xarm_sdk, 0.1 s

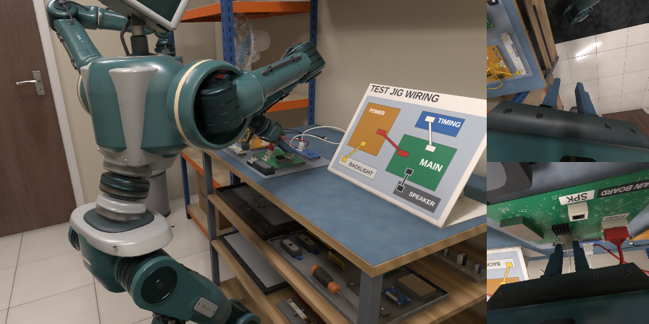R 528 -38 43, 65 -31 -69, 35 93 -9, 20. L 314 326 242, -1 0 -100, -71 70 1, 30. Base. Camera -425 -765 424, 67 66 -33, 69 -72 -4
right.set_servo_cartesian([527.7, -37.9, 43.4, -172.6, 45.6, 164.4])
right.set_gripper_position(153)
left.set_servo_cartesian([314.3, 326.0, 242.3, 179.7, -0.2, -134.8])
left.set_gripper_position(231)
base.move(0.0, 0.0, 0.0)

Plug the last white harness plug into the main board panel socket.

right.set_servo_cartesian([526.8, -39.1, 36.6, -177.4, 44.8, 161.5])
right.set_gripper_position(0)
left.set_servo_cartesian([315.3, 326.0, 241.9, 179.6, -0.2, -134.8])
